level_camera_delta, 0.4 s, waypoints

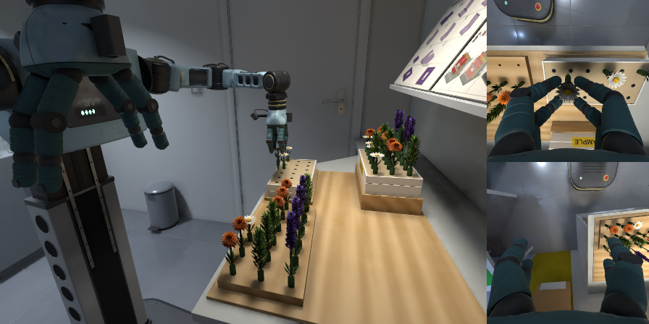R -153 66 259, 0 100 0, 42 0 91, 112, tips 19 -66 131, 19 66 131, -19 66 131, -19 -66 131. L 105 237 841, 0 100 -1, 33 1 94, 17, tips 19 16 130, 19 -17 130, -19 -16 131, -19 17 130. Base. Camera 413, -2 32 95, 100 6 0

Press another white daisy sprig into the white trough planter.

R500500500t500500500i500500500r500500500 L519502552501500500485t500495498i500508497m500508497r500492497 B500500500
